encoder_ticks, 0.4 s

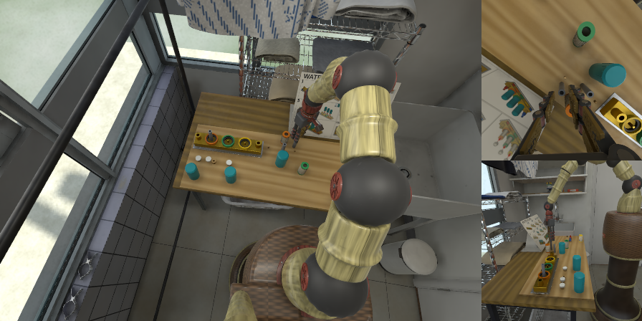R joints 5 38 35 74 0 32 -41, 655 -58 123, 0 0 -100, -58 82 0, 32. Torso joints 400. Base. Camera 43 194 1070, 44 2 -90, 5 -100 0
2110,2484,2445,2895,2050,2414,1584,32,400,0,0,2048

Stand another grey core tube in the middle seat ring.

2109,2515,2447,2875,2050,2402,1586,32,400,0,0,2048
